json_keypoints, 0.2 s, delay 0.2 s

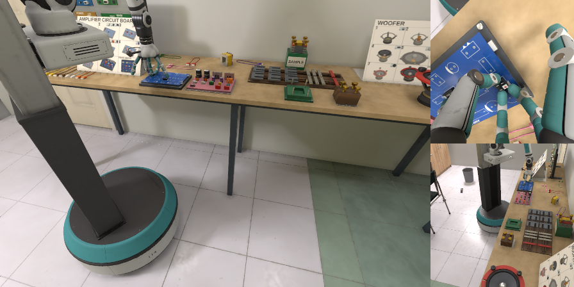R 420 178 817, 0 0 -100, 81 58 0, 20, tips 0 -18 146, 97 -32 140, 11 14 146, -11 15 146, -99 -32 140. Base. Camera -81 -889 1239, 52 58 -63, 74 -67 -1
{"arm": {"points": [420.0, 178.1, 936.6, 403.5, 166.1, 816.7, 436.0, 189.6, 816.6], "thumb": [0.0, -17.8, 146.5], "index": [97.3, -31.6, 140.2], "middle": [11.0, 14.2, 146.4], "ring": [-10.7, 14.8, 146.4], "little": [-98.8, -32.1, 140.3]}, "base": [0.0, 0.0, 0.000]}

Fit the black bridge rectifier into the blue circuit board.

{"arm": {"points": [419.8, 177.8, 938.5, 402.2, 165.1, 818.5, 437.4, 190.4, 818.5], "thumb": [0.0, -19.5, 146.7], "index": [98.2, -31.6, 140.8], "middle": [11.8, 15.1, 146.5], "ring": [-11.6, 15.2, 146.4], "little": [-97.8, -32.1, 140.2]}}
